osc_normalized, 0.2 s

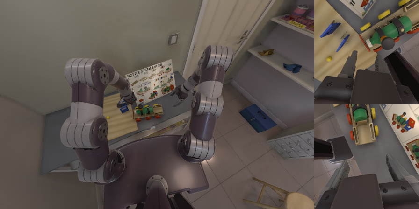R 426 -223 169, 2 49 -87, 100 -3 1, 94. L 437 95 177, 1 -1 -100, -68 -74 0, 47. Base. Camera 10 -14 837, 51 -10 -85, -19 -98 0

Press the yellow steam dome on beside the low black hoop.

[0.000, 0.000, 0.000, 0.000, 0.000, 0.000, -1.00, 0.019, 0.256, 0.001, -0.007, 0.013, 0.215, 0.04, 0.000, 0.000, 0.000]
